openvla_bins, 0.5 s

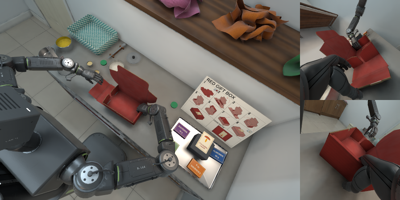R -57 91 1000, -9 39 91, -85 -52 13, 26, tips 13 20 104, 18 61 106, 3 55 106, -10 59 103, -23 61 92. L -369 -118 1000, 29 47 83, -93 -7 37, 66, tips 13 1 105, 18 -77 106, 3 -79 106, -11 -79 102, -24 -79 90. Base. Camera 967, 8 -40 -91

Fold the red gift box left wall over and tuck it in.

128 128 128 128 128 128 83 128 128 128 128 126 128 128 130 127 128 128 128 128 128 128 167 154 121 118 162 154 182 128 120 128 128 130 128 128 130 128 128 131 128 128 130 129 128 128 128
